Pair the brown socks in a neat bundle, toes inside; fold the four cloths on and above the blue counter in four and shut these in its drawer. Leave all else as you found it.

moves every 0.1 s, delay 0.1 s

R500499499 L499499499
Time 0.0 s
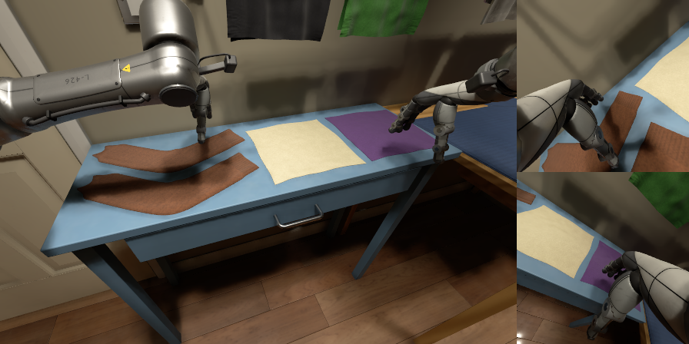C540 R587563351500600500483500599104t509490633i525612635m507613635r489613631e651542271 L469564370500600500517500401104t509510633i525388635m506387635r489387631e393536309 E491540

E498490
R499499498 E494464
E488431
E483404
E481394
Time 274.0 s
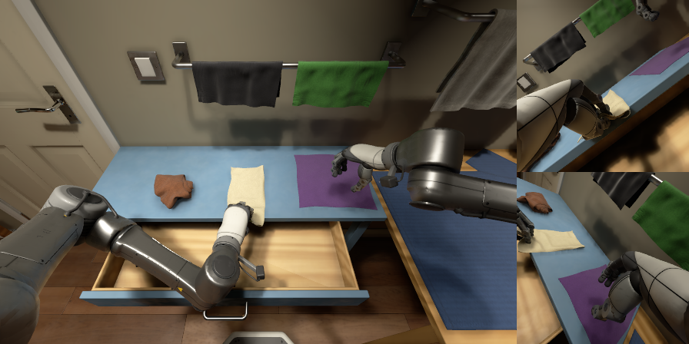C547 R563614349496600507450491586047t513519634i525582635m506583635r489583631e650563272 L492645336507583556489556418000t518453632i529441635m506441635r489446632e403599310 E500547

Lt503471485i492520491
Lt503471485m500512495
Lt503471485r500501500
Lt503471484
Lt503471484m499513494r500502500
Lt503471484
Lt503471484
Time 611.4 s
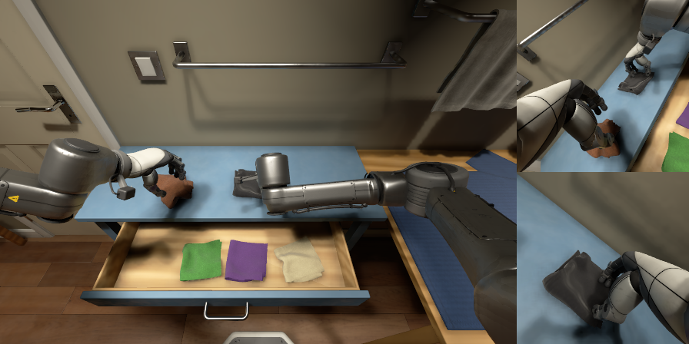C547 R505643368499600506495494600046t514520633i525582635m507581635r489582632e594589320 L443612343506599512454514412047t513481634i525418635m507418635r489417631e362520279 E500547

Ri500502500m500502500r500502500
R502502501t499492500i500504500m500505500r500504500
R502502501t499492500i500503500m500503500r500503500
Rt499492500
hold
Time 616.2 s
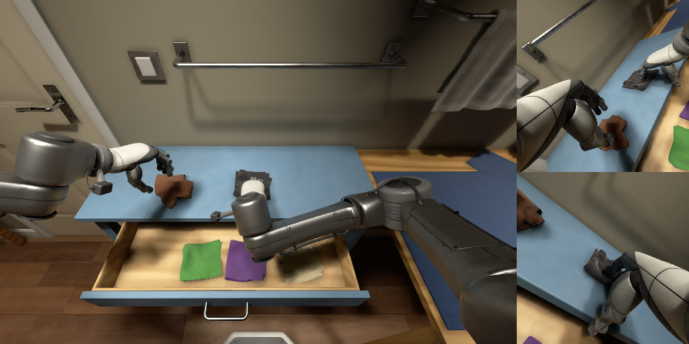C547 R495645349501598519502481598099t509494634i525608636m507609635r488610632e583599318 L435609343507599513452514414047t513481634i525418635m507418635r489417631e358520268 E500547

R501500497t500502500i500498500m500497500r500499500 L487494500500501500500e496502487
R501499496501500500500i500499500m500499500r500498500 L487494500501502500500e496501487
R501499496t500504500i500498500m500498500r500497500 L487493501501502500500e497499488
R501500496501500500500t500501500m500497500r500498500 L486493501e497499488
R501500496502500500500t501503500i500496500m500495500r500496500 L486493500500502500500e498500489
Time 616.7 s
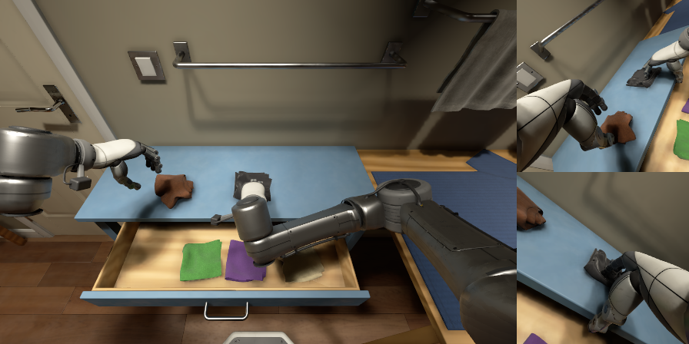C547 R495646347500598520502480598092t510498634i525606636m507607635r488604632e584600318 L427606344508599513449515415047t513481634i525418635m507418635r489417631e355520260 E500547

R501499496t500502499m500495500r500496500 L486493500e497500488
R500499497501500500500i500497499m500495500 L486493500501502500500e498500489
R501499497501500500500t501504500i500497500m500495500r500496500 L485493500e499499490
R501499496t501504500i500496500m500495500 L485493501500501500500e499499491
R501500496502500500500i500498500m500499500r500496500 L485493501500502500500e499500491
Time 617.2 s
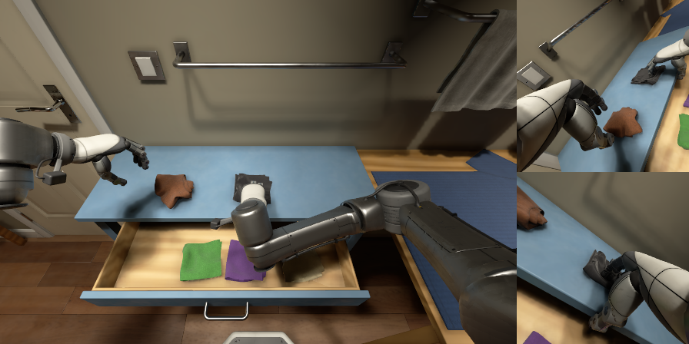C547 R496646346500597522502478597082t511502634i525601635m507600635r488599632e583601317 L419603345509599513447516417047t513481634i525418635m507418635r489417631e354520253 E500547

R500500496t500507500i500496500m500499500r500496500 L485493501e499500492
R501499496502500500500t500502500i500498500m500497500r500498500 L485492500500502501500e499499492
R501499496t501503500i500495500m500495500r500497500 L486493500500502501500
R501500496502500500500t501503500i500495500m500495500r500496500 L486493500
R501499496i500495500m500495500 L486493500500501500500
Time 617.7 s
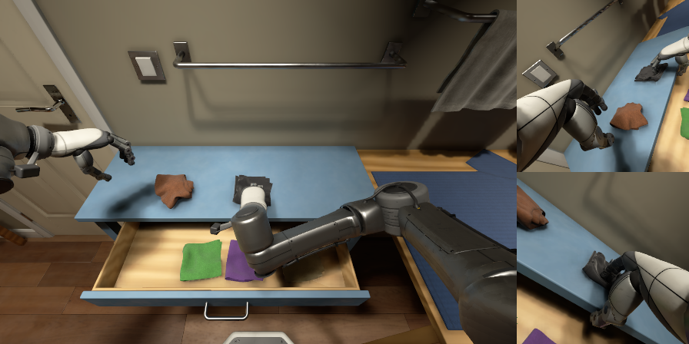C547 R496646345501597525502475597071t512509634i525596635m507596635r488594632e583601317 L411600345509599513444516419047t513481634i525418635m507418635r489417631e353520247 E500547

R501499496502500500500t501504500i500495500m500495500r500496500 L486493500500502500500
R501500496502500500500i500495500m500495500 L486493500500502500500
R501500497502500500500t500503500i500499500m500499500r500496500 L487493501
R501500497502500500500t500508500i500496500m500498500r500496500 L488494501500501501500
R501500496503501500500t500502500i500497500m500497500 L488494500500502501500
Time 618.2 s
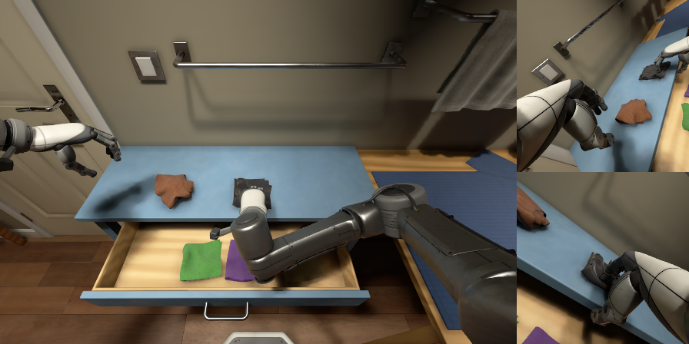C547 R496646343501596529502471596059t513514634i525589635m507589635r488588632e583602316 L403597346510599513442517420047t513481634i525418635m507418635r489417631e353520243 E500547

R501499496503501500500t500503500i500495500m500495500r500497500 L488494500500502500500
R501499496503500500500t500502500i500495500m500495500r500497500 L489494500
R501500496503500500500t500503500i500495500m500495500r500497500e499498502 L490495500501501500500
R501500496503500500500i500499500m500499500r500496500e498499501 L491495500
R501499496503500500500t500506500i500497500m500498500r500495500 L492495500500501500500
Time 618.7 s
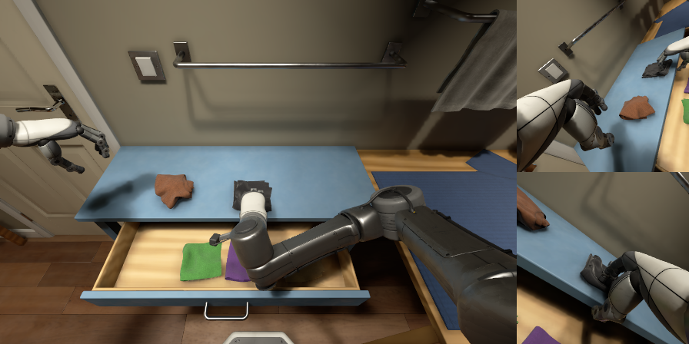C547 R496646342501594534503466594048t513519634i525583636m507584635r489583632e582603316 L396594347511599514440517422047t513481634i525418635m507418635r489417631e353520242 E500547

R501500495503500500500t500501500i500497500m500497500r500497500 L492495500
R501500495504500500500t501503500i500495500m500495500r500498500 L494495499500501500500
R501500496504500500500t501503500i500495500m500495500r500497500 L495496499500501500500
R501500496504500500500m500495500 L495497499
R501500496504500500500t500501500i500499500m500499500r500497500 L496497500500501501500
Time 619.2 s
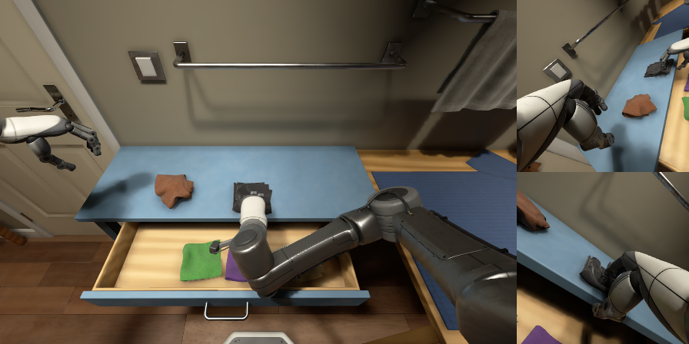C547 R496646340501592540502460592039t514523634i525578636m507579635r489578632e581605315 L392593347511598513438518423047t513481634i525418635m507418635r489417631e353520241 E500547

R501500497503500500500t500505499i500496499m500498499r500495500
Rt500501500i500499500m500498500r500500499
Rt500502500i500498500m500499500r500499500
Rt500499500i500501500r500503500
Rt500501500i500499500r500499500
Rt500499500i500501500m500498500r500502500
Rr500501500
Rt500500501i500498500r500499500
R501500498501500500500t500499500i500499500m500499500r500497500
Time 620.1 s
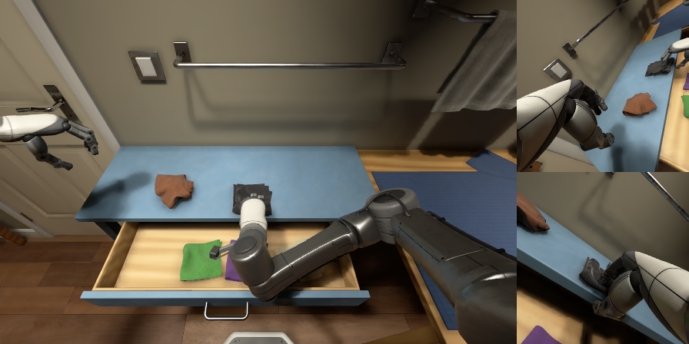C547 R496646340501590544502456590033t515527634i525575635m507576635r489575631e580605315 L391592347511599513438517424047t513481634i525418635m507418635r489417631e353519241 E500547

R501500497503500500500t500505499i500497499m500498499r500495500
R501500496504500500500t500501500i500498500m500498500r500499500
R501500496505500500500t500503500i500496500m500495500r500498500
R500500496505500500500t500502501r500498500
R500500496504500500500t500503500i500495500m500495500r500496500
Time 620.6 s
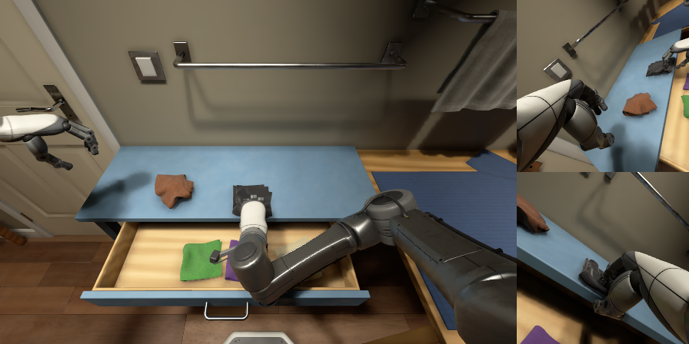C547 R496646339501587548502452587028t515529634i525572635m507574635r489572631e579606314 L391592347511599513438517424047t513481634i525418635m507418635r489417631e353519241 E500547

R501499496t501504500i500496500m500494500
R501498497t500502500i500499500m500499500r500496500e498498502
R501498497t500506499i499497499m500498499r500496500
R501498497t500501500i500496500m500496499
R501498496t500503500i500495500m500494500r500497500
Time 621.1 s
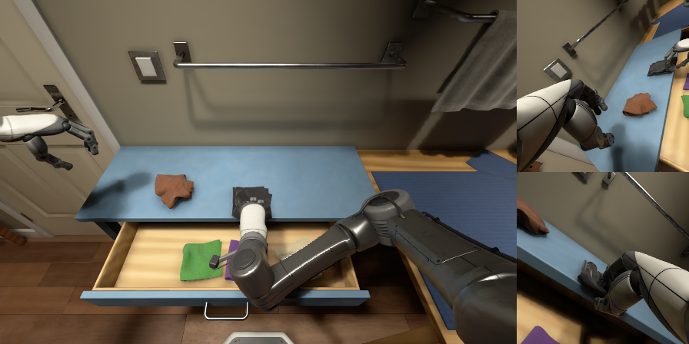C547 R496646338501586552502448586019t516534634i525568635m507570636r489566631e578607314 L391592347511599513438517424047t513481634i525418635m507418635r489417631e353519241 E500547

R501498496t500502501i500496500r500496500
R501498497t500503501i500495500m500495500r500495500
R501498497t501504500i500495500m500494499r500494500
Rt501506500i500495500m500494500r500494500
Rt501506500i500494500m500494500r500494500
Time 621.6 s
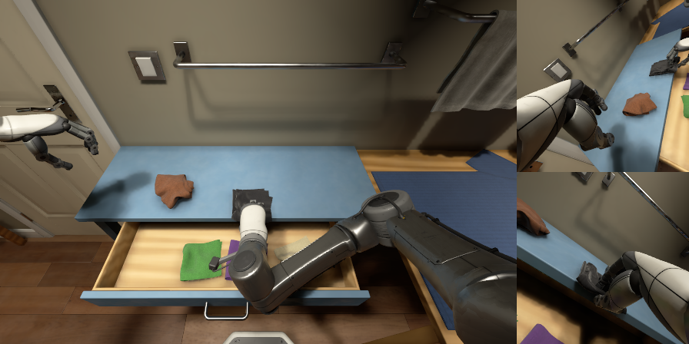C547 R496645336501586551502449586009t516537635i525562636m507563636r489559632e578607314 L391592347511599513438517424047t513481634i525418635m507418635r489417631e353519241 E500547

Rt501506499i500493499m499494499r500494500
Rt501508499i499491498m499492498
Rt501506498i499495498m499496498
Rt501511497i498493498m500495498
Rt502516495i498491497m500494497
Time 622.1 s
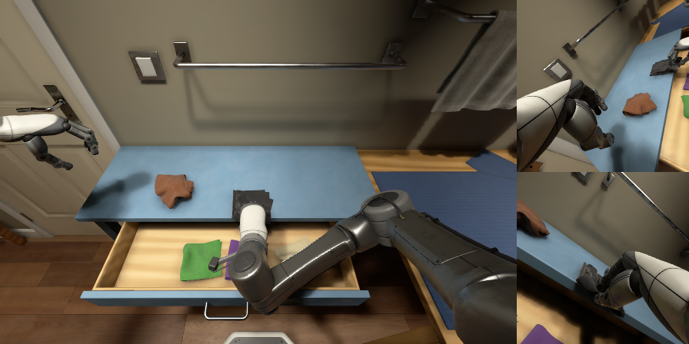C547 R496644336501586552502448586003t517539636i526558636m506560637r489552632e578607314 L391592347511599513438517424047t513481634i525418635m507418635r489417631e353519241 E500547

Rt502515496
Rt502515495
Rt502515495
Rt502515495
Rt502515496
Rt502515496
Rt502515496
Rt502515495
Rt502515495m499493497
Rt502515495
Rt502515495
Rt502515495
Rt502515495
R501499500499500500500t502515495
R501495500497500500500t502515495
R501491500496500500500t502514496i498490497
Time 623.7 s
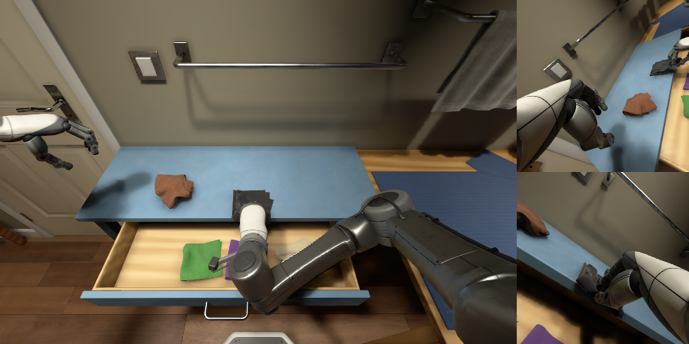C547 R496644336501586551502449586001t517541635i526558637m506559636r489552632e578607314 L391592347511599513438517424047t513481634i525418635m507418635r489417631e353519241 E500547

R501488500496499500500t502514496
R501486500496499500500t502514496e502491506 L501498498
R501484500496499500500t502515495e502490507
R501484500496499500500t502515495e501492505
R501485499t502515495e501494504
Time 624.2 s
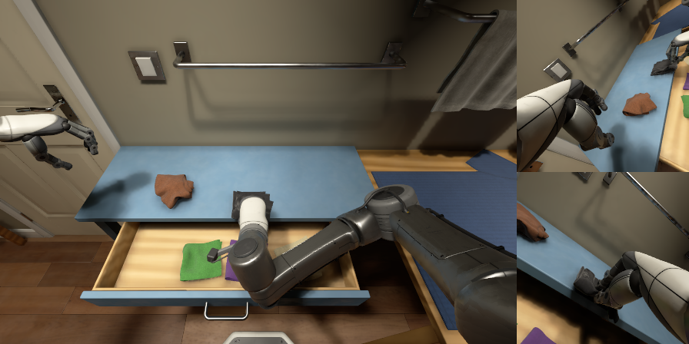C547 R496638336501589545501455589001t517540636i526556636m506558636r489552632e579604316 L391592347511599513438517424047t513481634i525418635m507418635r489417631e353520241 E500547

R500485499499499500500t502515495e499493505
R498485498500498500500t502515495
R497485497500496500500t502515495
R496484497500494500500t502515495
R495484496500494500500t502515495
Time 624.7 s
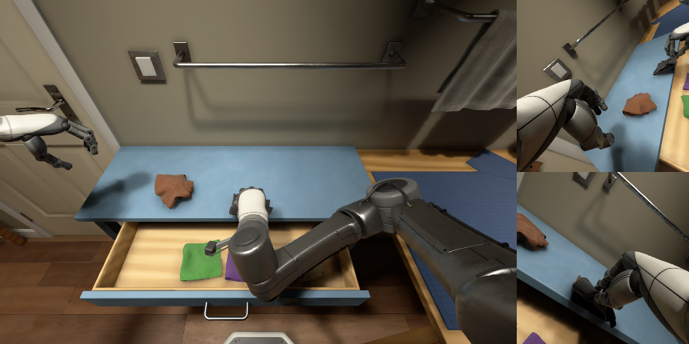C547 R495630336499591542498458591001t517540635i526556636m506558636r489552632e579600318 L391592347511599513438517424047t513481634i525418635m507418635r489417631e353520241 E500547

R494484496500493500500t502515495
R494485495500493500500t502515495e501487507 L501499499
R495487496500494501500t502516495e501487507
R496489496500495501500t502516495
R497492497500496500500t502516495
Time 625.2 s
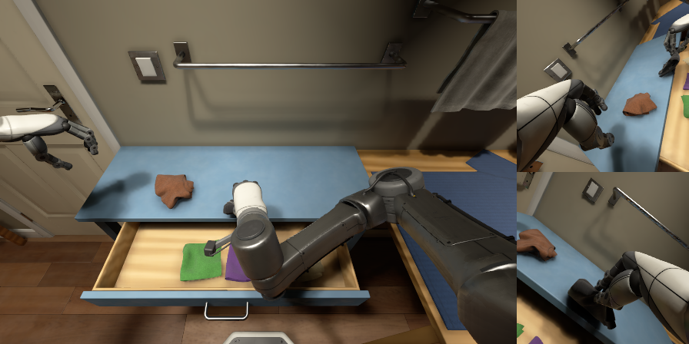C547 R491623334494591542487458590001t517540635i526555636m506558636r489552632e580595322 L391592347511599513438517424047t513481634i525418635m507418635r489417631e353520241 E500547

R499494498t502515495
R500498499500499500500t502515495
Rt502516495
Rt502516495
Rt502516495
Rt502516495
Rt502516495
R500499498t502516495
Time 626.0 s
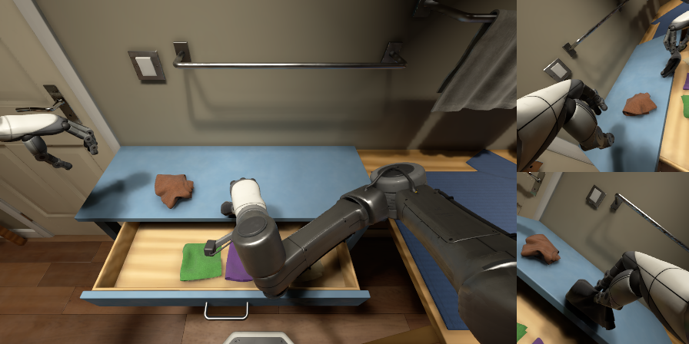C547 R490621334492591541483458589001t517540635i526555636m506558636r489552632e580593323 L391592347511599513438517424047t513481634i525418635m507418635r489417631e353520241 E500547

R496499496500497500500t502516495
R491499493501493500500t502516495
R486499490501490501500t502516495
R483500489500488501500t502516495
R479500488500486500500t502516495e496490506
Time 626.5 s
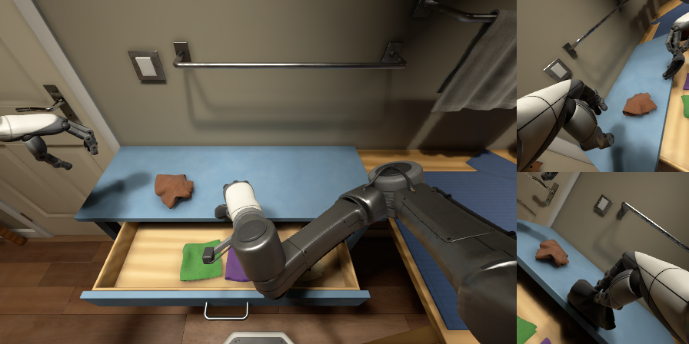C547 R485621331488590541474457587001t517540635i526555636m506558636r489552632e579592323 L391592347511599513438517424047t513481634i525418635m507418635r489417631e353520241 E500547

R476500487500484500500t502516495e495488507
R474499486500483501500t502515495e495489506
R473499485500482501500t502515495e495490505
R471500486500481501500t502516495e494489506
R470501487500481501500t502516495e493489506
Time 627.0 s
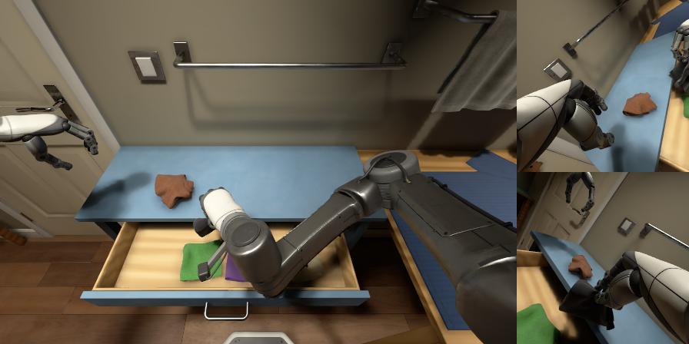C547 R471621324476590536450457575001t517540635i526555636m506558636r489552632e575588326 L391592347511599513438517424047t513481634i525418635m507418635r489417631e353520241 E500547

R470500488500482501500t502515495e492489506
R471500490500483501500t502515495e491489505
R472500492500484501500t502515495e491489505
R473500494500485501500t502515495e490490505
R473501496500486501500t502515495e489491504
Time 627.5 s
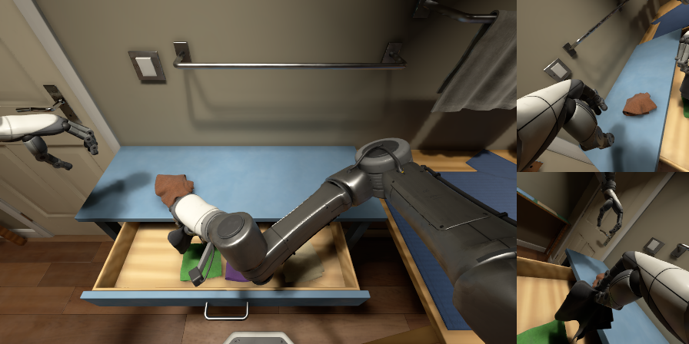C547 R455622318466590527429456556000t517540635i526555636m506558636r489552632e570582329 L391592347511599513438517424047t513481634i525418635m507418635r489417631e353520241 E500547

R473503497500487501500t502515495e488494503
R472504498500487501500t502515495e486495502
R471507498499487501500t502515495e484496502
R470509498499487501500t502516495e481499500
R469510498500487500500t502516495e480502499
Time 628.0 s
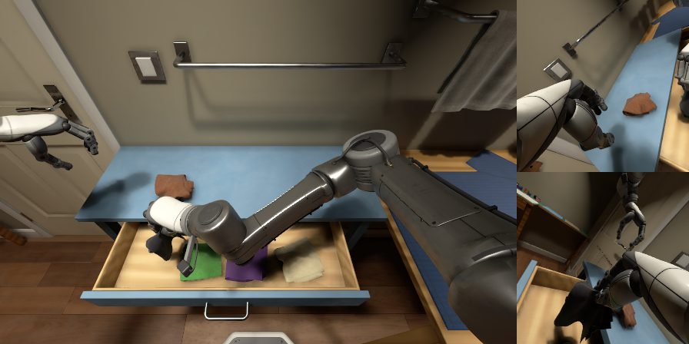C547 R439625317460590518418456538000t517540635i526555636m506558636r489551632e562578330 L391592347511599513438517424047t513481634i525418635m507418635r489417631e353519241 E500547

R469511498500487500500t502515495e478504498
R469512499500488501500t502515495e477505497
R470512500500489501500t502515495
R471512499500489501500t502516495
R473512499500490501500t502515495
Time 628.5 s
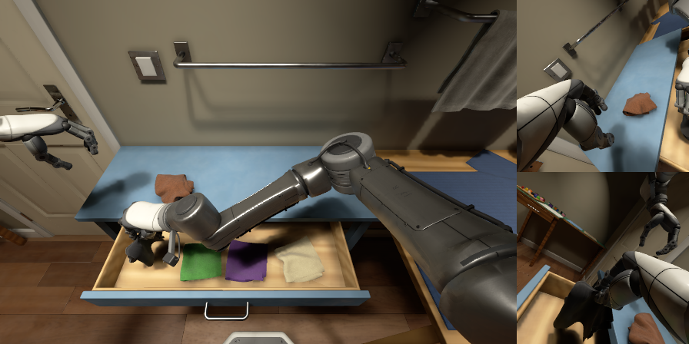C547 R422632316457590509412456518000t517540635i526555636m506558636r489551632e551579329 L391592347511599513438517424047t513481634i525418635m507418635r489417631e353520241 E500547

R475512499500491501500t502515495
R477511499500492500500t502515495
R480510499500493500500t502515495
R484508500500494501500t502515495
R489506499500496501500t502515495
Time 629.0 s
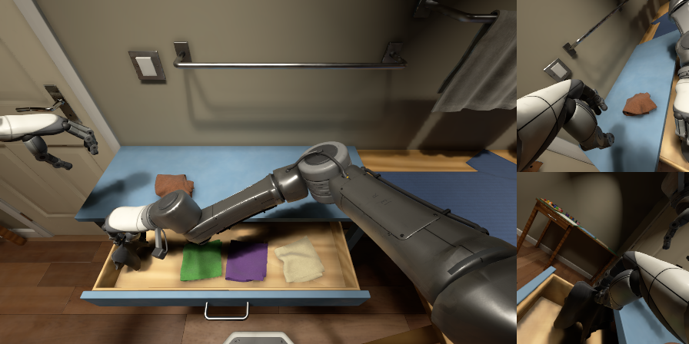C547 R410639315456590502410456504000t517540635i526555636m506558636r489551632e539583326 L391592347511599513438517424047t513481634i525418635m507418635r489417631e353520241 E500547

R494502499t502515495
Rt502515495
R501499499500500500500t502515495
Rt502515495
Rt502515495
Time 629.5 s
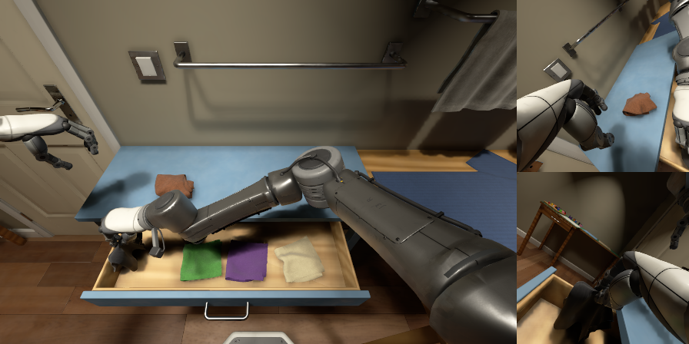C547 R407640315456590501410456502000t517540635i526555636m506558636r489551632e536584324 L391592347511599513438517424047t513481634i525418635m507418635r489417631e353520241 E500547

Rt502515495
Rt502515495
Rt502516495
Rt502516495
Rt502515495
R502500500t502515495
R503502500t502515495
R505504499t502516495
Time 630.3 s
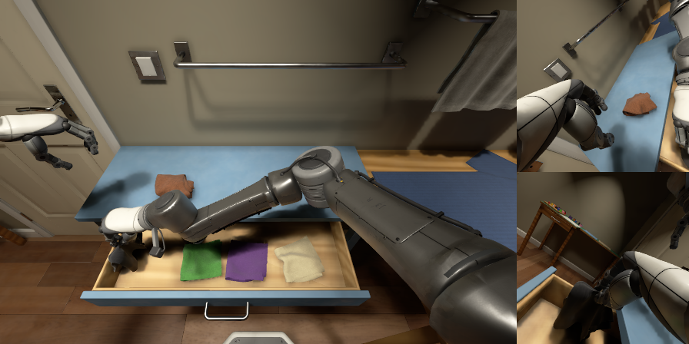C547 R407640315456590501410456502000t517540635i526555636m506558636r489551632e536584324 L391592347511599513438517424047t513481634i525418635m507418635r489417631e353520241 E500547

R507506499t502516495
R508508499t502515495
R509509499t502515495
R509509499t502515495
R509508499t502516495
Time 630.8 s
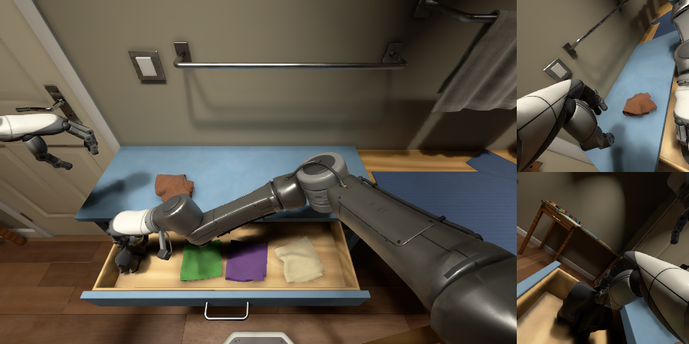C547 R411644315456590501410456502000t517540635i526555636m506558636r489551632e539588323 L391592347511599513438517424047t513481634i525418635m507418635r489417631e353519241 E500547

R509508498t502516495
R510509499t502515495
R510510499500500499500t502515495
R511509499t502515495
R511509499500500498500t502516495
